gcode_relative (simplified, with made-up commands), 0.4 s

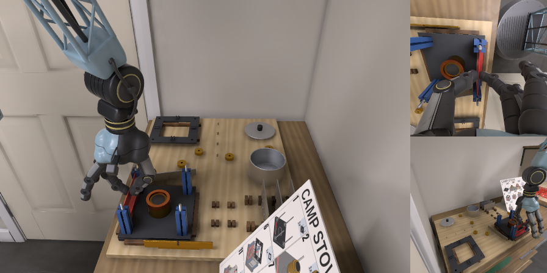R 494 62 108, -7 1 -100, -99 13 7, 0, tips 0 -12 175, 30 95 176, 0 9 177, -30 95 176. Base. Camera 646 -483 634, 5 81 -58, 100 -7 -2

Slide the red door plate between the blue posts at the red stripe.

G91 G1 X0.0 Y0.0 Z0.0 A0.0 B0.0 C0.0 S7.2
M100 (thumb) 0.0 -8.5 1.3
M100 (index) 0.0 5.0 -2.5
M100 (middle) 0.0 9.8 2.0
M100 (ring) 0.0 4.9 -2.6
